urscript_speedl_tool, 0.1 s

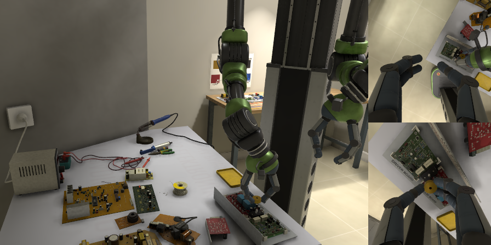R 229 471 726, 0 100 0, -98 0 18, 17, tips 0 -18 145, 12 16 146, -12 16 146. L 364 286 633, -24 93 -28, -71 3 71, 30, tips 0 24 145, 12 -23 147, -12 -23 147. Base. Camera 543, 1 31 95, 100 -2 0

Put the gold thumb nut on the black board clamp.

speedl(in_tool([0.006, 0.001, 0.002, 0.00, 0.00, 0.00]), a=5) # right
rq_move(251) # right
set_thumb([0.000, 0.000, 0.000]) # right
set_index([0.000, 0.000, 0.000]) # right
set_middle([0.000, 0.000, 0.000]) # right
speedl(in_tool([0.000, 0.000, 0.000, 0.00, 0.00, 0.00]), a=5) # left
rq_move(194) # left
set_thumb([0.000, 0.000, 0.000]) # left
set_index([0.000, 0.000, 0.000]) # left
set_middle([0.000, 0.000, 0.000]) # left
set_base([0.000, 0.000, 0.00])
